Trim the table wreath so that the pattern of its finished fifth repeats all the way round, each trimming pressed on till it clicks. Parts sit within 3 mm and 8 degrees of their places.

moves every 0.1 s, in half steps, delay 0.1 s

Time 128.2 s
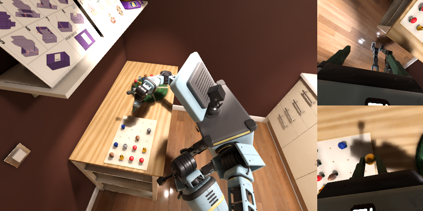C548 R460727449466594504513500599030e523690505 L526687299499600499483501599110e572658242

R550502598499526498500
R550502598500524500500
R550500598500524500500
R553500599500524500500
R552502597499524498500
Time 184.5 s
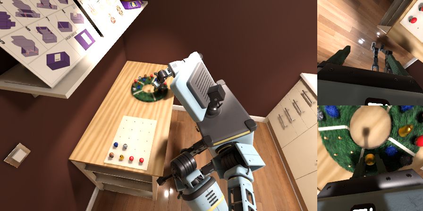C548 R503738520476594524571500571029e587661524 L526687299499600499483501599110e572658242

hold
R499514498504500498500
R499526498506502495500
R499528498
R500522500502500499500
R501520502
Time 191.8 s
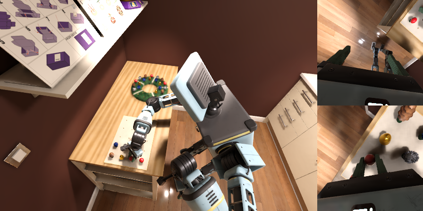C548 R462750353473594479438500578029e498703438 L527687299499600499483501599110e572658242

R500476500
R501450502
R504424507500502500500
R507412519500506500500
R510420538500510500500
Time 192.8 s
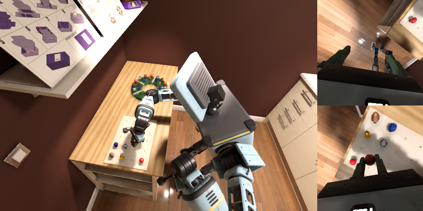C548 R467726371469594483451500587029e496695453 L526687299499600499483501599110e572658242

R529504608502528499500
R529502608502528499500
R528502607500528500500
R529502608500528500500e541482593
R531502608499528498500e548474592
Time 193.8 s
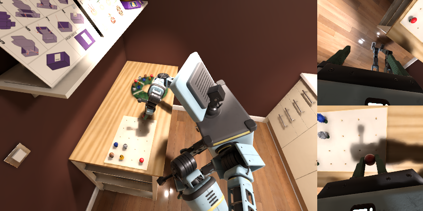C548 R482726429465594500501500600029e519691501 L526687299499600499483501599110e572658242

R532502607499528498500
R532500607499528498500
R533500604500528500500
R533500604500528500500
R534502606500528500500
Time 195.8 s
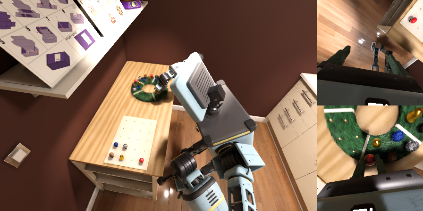C548 R507736507475594523566500575029e588661524 L527687299499600499483501599110e572658242

R499528498
R498522501
R498522501
R500524500
R498530501
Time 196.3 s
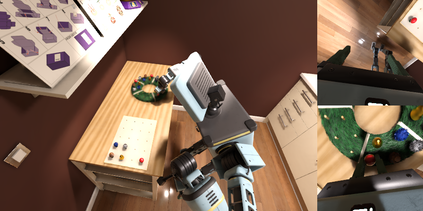C548 R506741507475594525566497575029e584662525 L527687299499600499483501599110e572658242

R496518502
R496516502
hold
R498506501
R500496500
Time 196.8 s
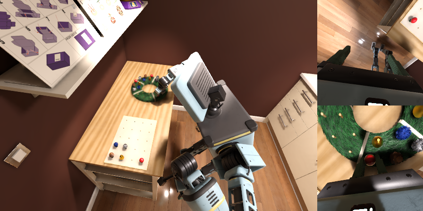C548 R506744507475594525566497575029e583663525 L527687298499600499483501599110e572658242

R500494500
hold
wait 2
R500494500500500500514
hold
R500494500
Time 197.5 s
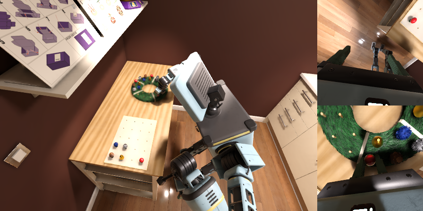C548 R506744507475594524566498575029e584662525 L526687299499600499483501599110e572658242

hold
hold
hold
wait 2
R500496500
R500476500e511502499
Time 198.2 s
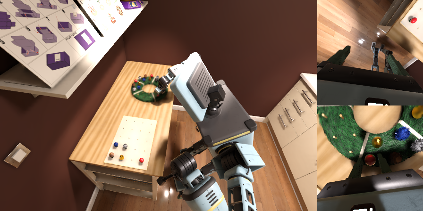C548 R506743507475594525566497575043e584662525 L526687299499600499483501599110e572658242

R499454498500500500513e517500498
R497440488500498500500e513498498
R490438476500494500500
R479452452500488500500
R467470429500480500500
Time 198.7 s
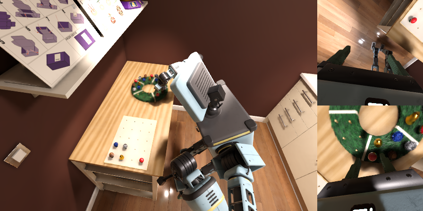C548 R505731505475594524564497576056e587662524 L527687299499600499483501599110e572658242

R459486411500476500500
R455496404500474500500
R453500400500474500500
R454500398500474500500
R455500400500472500500
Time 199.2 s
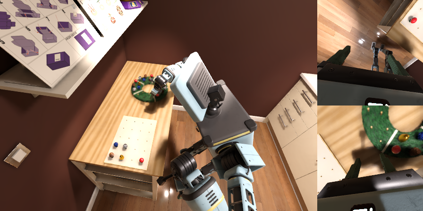C548 R495727481470594518547498588056e566672525 L526687299499600499483501599110e572658242

R453498400500472500500
R453498400500474500500e394552456
R454500398500474500500e396542447
R454500398500472500500
R455500400500472500500
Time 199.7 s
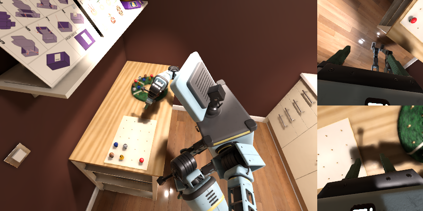C548 R483727454467594510523498597056e537687515 L526687299499600499483501599110e572658242

R455498400498474501500
R455500400498474501500
R455498400498472501500
R455500400500472500500
R455500400500474500500
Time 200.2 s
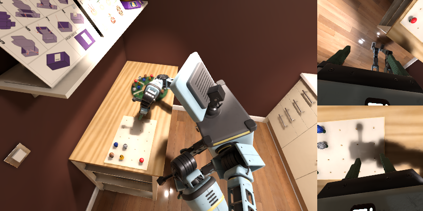C548 R470727426466594500498499600056e515694496 L526687299499600499483501599110e572658242

R455500400498474501500
R455498400498472501500
R455500400498472501500
R455504400499474503500
R457510403499474503500
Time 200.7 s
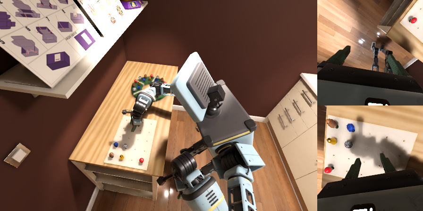C548 R458727399468594492473499596056e502695473 L526687299499600499483501599110e572658242

R460522410498476501500
R464532422498480501500
R476540447500486500500
R487540473500492500500
R494526492
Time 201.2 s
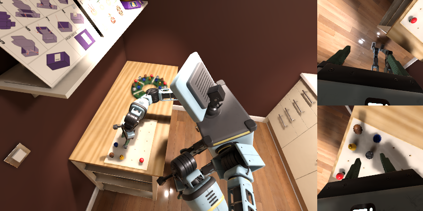C548 R449734377470594485455499589056e497696454 L526687299499600499483501599110e572658242

R499510498498500501500
R501500502
hold
R498502501
R500518500
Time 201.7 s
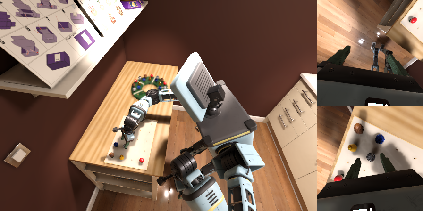C548 R448737376470594484454500589056e497697453 L526687299499600499483501599110e572658242

R500538500
R501550502
R501550502
R500540500
R500526500500500500460
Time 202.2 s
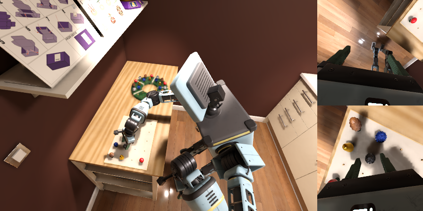C548 R448746376470594484454500589056e498702454 L526687299499600499483501599110e572658242

R500512500500500500460
R500506500500500500460
R500502500500500500460
R500502500
hold
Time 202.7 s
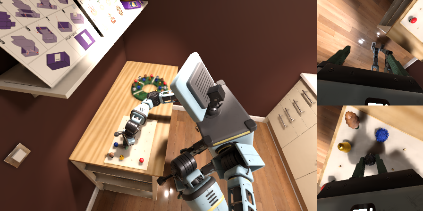C548 R448750376470594484454500589030e499703454 L527687299499600499483501599110e572658242

R500498500
R500476500
R501450502
R504424507500502500500
R506414517500504500500
R512422534500508500500
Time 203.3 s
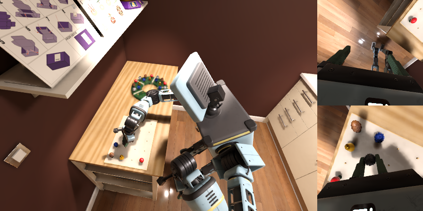C548 R449738377469594485455500589030e498699454 L526687299499600499483501599110e572658242

R518440551500514500500
R525464573500518500500e514496560
R531484590500522500500
R533496600499524498500
R534500601499524498500
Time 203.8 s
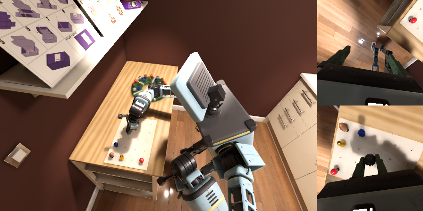C548 R455727395467594489469500595030e500694468 L526687299499600499483501599110e572658242

R535502603502524499500
R534502601502526499500
R535502603500526500500
R535502603499524498500
R534500601499524498500
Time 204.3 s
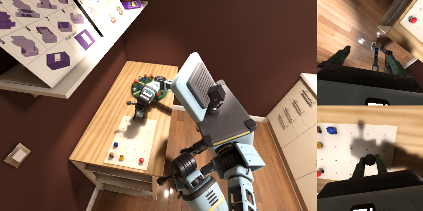C548 R464727423465594497492500600030e511694491 L526687299499600499483501599110e572658242

R534502601500526500500
R534502601500526500500
R535500603499526498500
R535500603499526498500
R535502603502524499500
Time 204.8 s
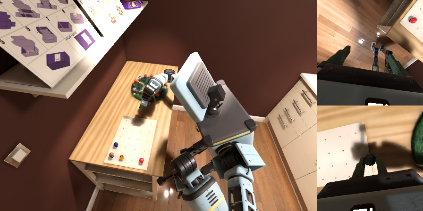C548 R474726451466594505516501599030e530689511 L526687299499600499483501599110e572658242

R535502603502524499500
R534500601500526500500
R534500601498526501500
R535502603500524500500
R537504602499524498500
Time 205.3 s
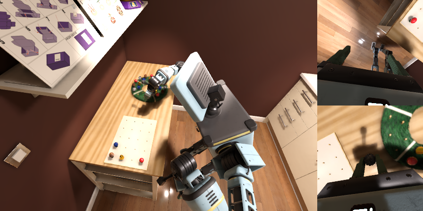C548 R483727479468594513538500592030e555678523 L526687299499600499483501599110e572658242

R534506597500524500500
R527520582500522500500e557472503
R521536561500516500500
R511544537500510500500
R506542517
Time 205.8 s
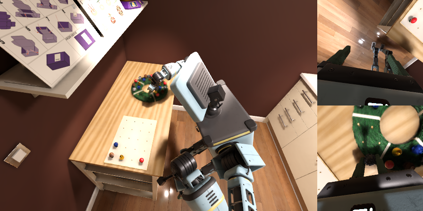C548 R490732501471594519554500584030e573668526 L527687299499600499483501599110e572658242

R503526505
R500508500
hold
hold
R498506501511500495500
R496514502522500489500
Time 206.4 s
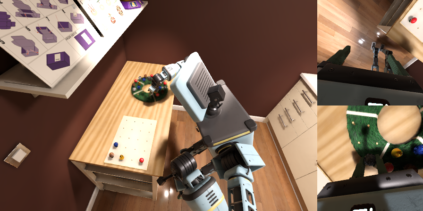C548 R491736502471594519555500583030e574668526 L526687299499600499483501599110e572658242

R497516499516500492500
R498514501
R503516501
R503520501
R498522501
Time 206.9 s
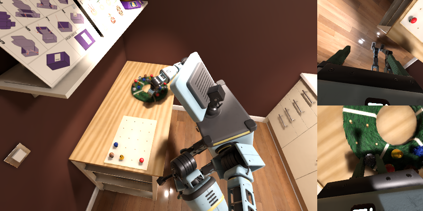C548 R491740502476593528555489583030e568671526 L526687299499600499483501599110e572658242

R498522501
R498520501
R496516502
R497518504501500497500
R497516504
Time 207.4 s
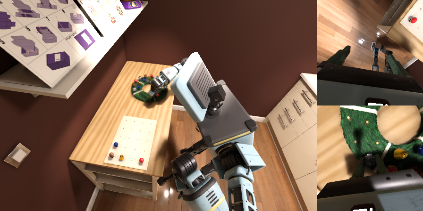C548 R491744502475593528555489583030e567672525 L527687298499600499483501599110e572658242

R498506501
R500496500
R500494500
hold
hold
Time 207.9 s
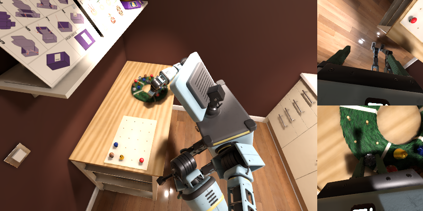C548 R491744502476593528555489583030e567672525 L526687299499600499483501599110e572658242

hold
R500494500500500500513
hold
hold
R500502500
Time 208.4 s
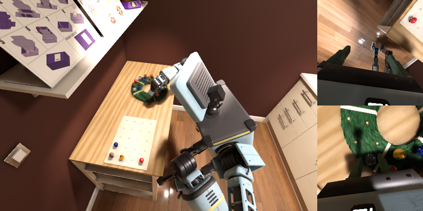C548 R490743502476593528555489583043e567671525 L526687299499600499483501599110e572658242

hold
hold
R502496499
R502474499
R499450498500500500513
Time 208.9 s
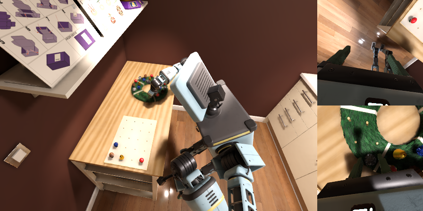C548 R490743502476593528555489583043e567671525 L526687299499600499483501599110e572658242

R495438489500498500500
R488438475500494500500
R474452448500488500500
R463470425497482499500
R455488408497478499500
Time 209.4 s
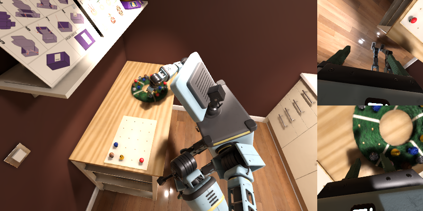C548 R488729496475593527551489585056e565672525 L527687299499600499483501599110e572658242

R450496402498476501500
R448500399498476501500e405550464
R450500398498476501500
R450498398498476501500
R450500398497476499500
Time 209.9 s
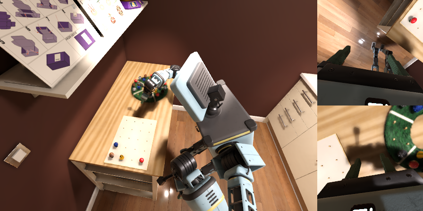C548 R475727470470594519532491594056e541686517 L526687299499600499483501599110e572657242

R450500398497476499500
R450500398496476502500
R450498398496476502500
R450498398498476501500
R451500399498476501500
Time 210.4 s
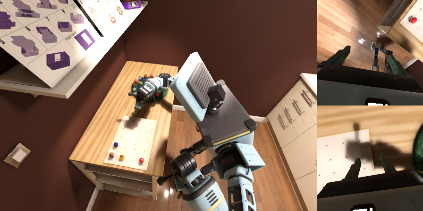C548 R461727442467594509510494599056e519694500 L526687299499600499483501599110e572658242

R450500398496476502500
R451500399496476500500
R452498397497476499500
R452498397498476501500
R450498398496476502500
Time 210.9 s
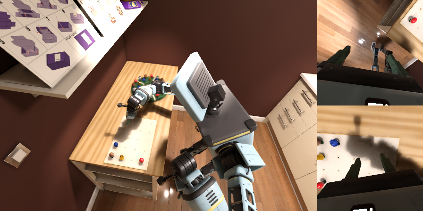C548 R448728415467594499488496599056e504696478 L526687299499600499483501599110e572658242

R451504399496476502500
R452510401496476502500
R454520407496478502500
R459530417496480502500
R471538445498486501500
